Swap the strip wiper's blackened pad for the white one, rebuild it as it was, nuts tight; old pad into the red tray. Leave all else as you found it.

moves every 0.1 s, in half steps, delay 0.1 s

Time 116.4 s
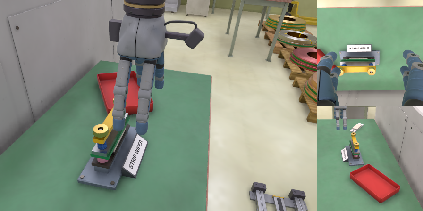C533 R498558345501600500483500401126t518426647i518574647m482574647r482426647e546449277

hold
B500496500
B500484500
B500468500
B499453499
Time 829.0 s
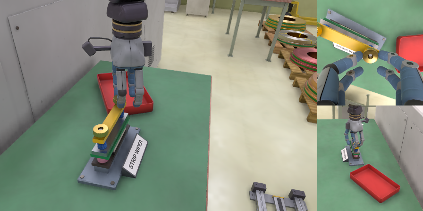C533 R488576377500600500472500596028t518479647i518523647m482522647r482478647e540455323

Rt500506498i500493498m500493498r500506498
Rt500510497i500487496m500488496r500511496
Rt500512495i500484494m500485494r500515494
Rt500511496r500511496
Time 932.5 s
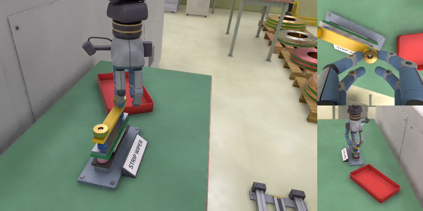C533 R488576377500600500476500597025t518480646i518521646m482513644r482486644e540455323

R500500502500486500500t500512496i500482494m500493497r500507498
R498500504500468500500
R497500506500450500500m500497499
R495500509500428500500
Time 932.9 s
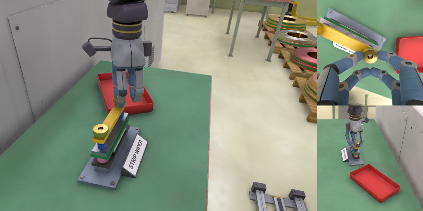C533 R487576377500600500461500592024t519481646i518521646m482506642r482493642e540456324

R493498511500410500500t499511497i500483495m500499500r500501500
R489500511502398500500t499510497i500485495
R485500510502394500500t499509497i500486495m500501500r500499500
R485500508502392500500t499507498i500488496m500502501r500497501
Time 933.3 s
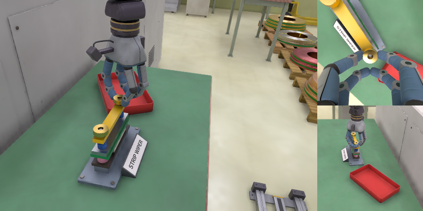C533 R485576379500600500414500552023t519481646i518520647m482506642r482493643e538457325

R485500508500392500500t499506498i500491497m500505501r500495501
R484500502500392500500t499505498i500493498m500506502r500494502
R484500500502394502500
R483500496502394502500t499508497i501491497m500500501r500500501
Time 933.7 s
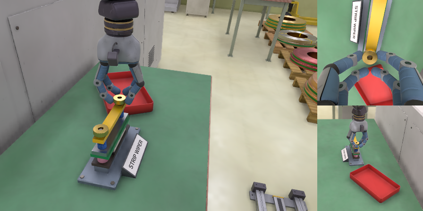C533 R482576380500600500402500480025t519480647i518520646m482511644r482488644e536458326

R485500492500394500500t500511496i501486495m500494498r500506498
R487498491500392500500t500513495i501483494m500491496r500509496
R490498485500394500500i501483494m500492496
R490498485502394502500t499512496i501484494m500496498r500504498
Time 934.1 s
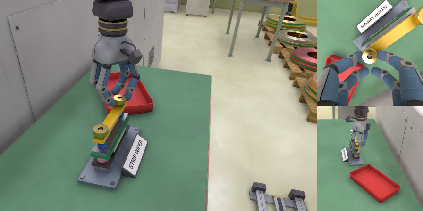C533 R480576378500600500442500419023t519480646i518520646m482507642r482492642e535458325

R490498487502394502500i501486495m500498500r500502500
R496500484500392500500i501486495
R500500484500392500500
R500500484500402502500t499511497i501487496m500499500r500501500
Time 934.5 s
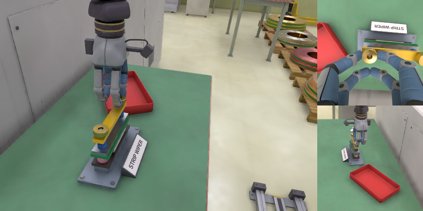C533 R479576375500600500512500401024t519480646i518520646m482506642r482493642e535458323

R505500487500420500500t499510497i501488496m500501500r500499500
R505500491500446500500t499510497i501489497m500502501r500498501
R504500498500474500500t499508497i502491497m500503501r500497501
Rt500507498i502492498m500504501r500496501
